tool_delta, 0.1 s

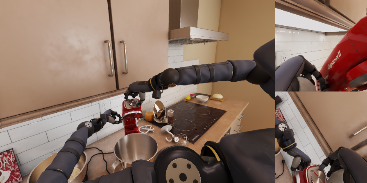R -37 217 581, -32 85 41, -87 -44 24, 26, tips 15 18 124, 15 75 125, 6 43 74, -10 40 66, -22 39 60. L -123 356 673, 66 58 47, 17 50 -85, 6, tips 15 -31 124, 16 -60 125, 6 -44 72, -10 -40 63, -21 -39 57. Camera 650, -2 28 96, 100 5 0

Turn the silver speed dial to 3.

R500500500t500500500i500500500m500500500r500500500l500500500 L500500500500500500494t501487496i502512496m500500497r500500497l501500498
